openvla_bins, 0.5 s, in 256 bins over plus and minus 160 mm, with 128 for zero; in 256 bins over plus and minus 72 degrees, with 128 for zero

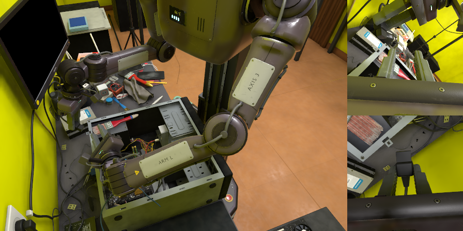R -359 29 898, -20 79 58, -18 55 -81, 27. L -257 57 842, -48 -58 66, 61 -76 -22, 31. Base. Camera 901, 0 -70 -72

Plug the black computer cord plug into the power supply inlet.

115 191 190 146 119 87 34 128 149 118 81 132 151 78 128 128 128
